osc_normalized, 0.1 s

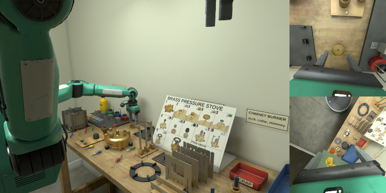R 402 -532 602, 0 0 -100, 65 76 0, 110. L 728 366 43, 0 -1 -100, 0 100 -1, 64. Base. Camera 36 -802 548, 55 80 -23, 82 -57 -4

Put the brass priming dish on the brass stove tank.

[0.000, 0.000, 0.000, 0.000, 0.000, 0.000, -1.00, -0.012, 0.002, -0.027, 0.000, 0.000, 0.000, -0.16, 0.000, 0.000, 0.000]
